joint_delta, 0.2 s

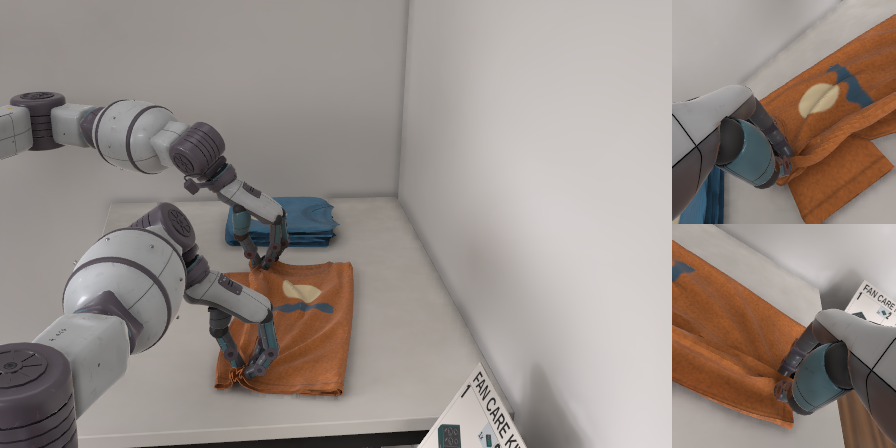R joints 125 39 -89 117 -129 91 -90, 743 -62 32, 2 0 -100, 98 -22 2, 1, tips 22 50 151, 27 72 154, 6 71 154. L joints 121 64 -83 110 64 -63 42, 793 306 38, 2 0 -100, -99 14 -2, 0, tips 19 -52 151, 28 -69 154, 6 -68 153. Torso joints 268. Base. Camera 701 -1262 775, 14 91 -39, 99 -14 3

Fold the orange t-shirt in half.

R505503504498506500493499t503524490i501479491m500492497 L505497505496507493495500t505475489i501521491m500508496
